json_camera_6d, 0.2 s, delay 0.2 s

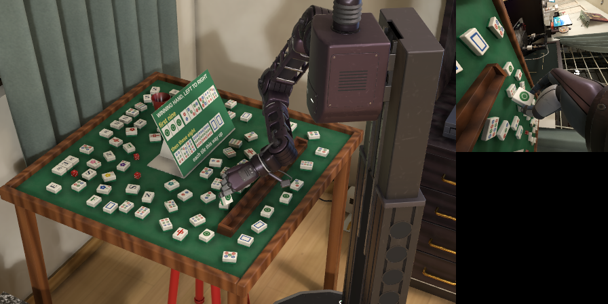R -6 113 2062, -53 42 73, -68 31 -67, 13, tips 13 20 104, 12 55 105, 6 37 53, -8 35 48, -18 34 43. Base. Camera 1367, 0 -82 -57
{"arm": {"position": [-0.006, 0.113, 2.062], "rotation": [0.508, 0.852, -0.124, -0.677, 0.306, -0.669], "gripper": 0.013, "thumb": [0.013, 0.020, 0.104], "index": [0.012, 0.055, 0.105], "middle": [0.006, 0.037, 0.053], "ring": [-0.008, 0.035, 0.048], "little": [-0.018, 0.034, 0.043]}, "base": [0.000, 0.000, 0.000]}

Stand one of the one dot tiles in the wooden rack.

{"arm": {"position": [0.017, 0.154, 2.039], "rotation": [0.481, 0.845, 0.235, -0.499, 0.484, -0.719], "gripper": 0.000, "thumb": [0.014, 0.039, 0.099], "index": [0.016, 0.037, 0.099], "middle": [0.006, 0.037, 0.052], "ring": [-0.009, 0.034, 0.048], "little": [-0.018, 0.035, 0.043]}, "base": [0.000, 0.000, 0.000]}
